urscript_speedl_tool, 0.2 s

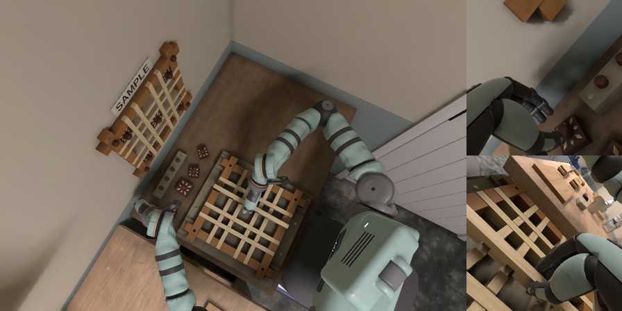R 66 1026 117, -2 100 -5, -48 -6 -88, 11, tips 13 28 105, 18 51 106, 3 51 105. L -290 1030 109, -4 100 2, 86 5 -51, 23, tips 13 -22 104, 18 -57 105, 4 -57 105. Base. Camera 1091, 0 96 28, 100 0 0

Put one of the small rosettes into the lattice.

speedl(in_tool([-0.005, -0.003, 0.002, 0.00, 0.00, 0.00]), a=5) # right
rq_move(255) # right
set_thumb([0.000, 0.000, 0.000]) # right
set_index([0.000, 0.000, 0.000]) # right
set_middle([0.000, 0.000, 0.000]) # right
speedl(in_tool([0.000, 0.000, 0.000, 0.00, 0.00, 0.00]), a=5) # left
rq_move(183) # left
set_thumb([0.000, 0.000, 0.000]) # left
set_index([0.000, 0.000, 0.000]) # left
set_middle([0.000, 0.000, 0.000]) # left
set_base([0.000, 0.000, 0.00])
